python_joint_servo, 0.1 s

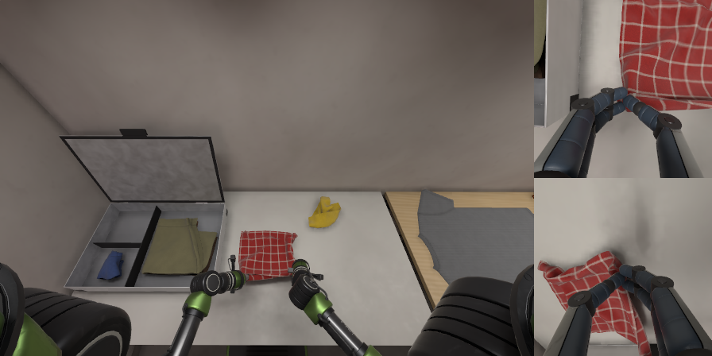R joints -39 -31 109 -41 -51 -114, 303 -123 93, 10 0 -100, -99 14 -10, 0, tips 0 -6 146, 12 4 148, -12 5 148. L joints -10 -33 110 43 -59 77, 302 123 93, 31 1 -95, 0 -100 -1, 0, tips 0 9 145, 12 -3 146, -12 -3 146. Torso joints 813. Base. Head 0 52. Camera 105 0 1012, 62 0 -79, 0 -100 0
right.servo_j([-0.682, -0.535, 1.907, -0.716, -0.895, -1.993])
right.gripper.move(0.000)
right.move_thumb(0.000, -0.006, 0.146)
right.move_index(0.012, 0.004, 0.148)
right.move_middle(-0.012, 0.005, 0.148)
left.servo_j([-0.183, -0.570, 1.914, 0.745, -1.036, 1.348])
left.gripper.move(0.000)
left.move_thumb(0.000, 0.009, 0.145)
left.move_index(0.012, -0.003, 0.146)
left.move_middle(-0.012, -0.003, 0.146)
torso.move(0.813)
base.move(0.000, 0.000, 0.000)
head.move(0.002, 0.906)

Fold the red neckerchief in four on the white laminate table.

right.servo_j([-0.712, -0.548, 1.898, -0.733, -0.909, -1.954])
right.move_thumb(0.000, 0.009, 0.139)
right.move_index(0.012, -0.009, 0.142)
right.move_middle(-0.012, -0.008, 0.142)
left.servo_j([-0.184, -0.580, 1.903, 0.749, -1.035, 1.347])
left.move_thumb(0.000, -0.006, 0.139)
left.move_index(0.012, 0.007, 0.141)
left.move_middle(-0.012, 0.006, 0.142)
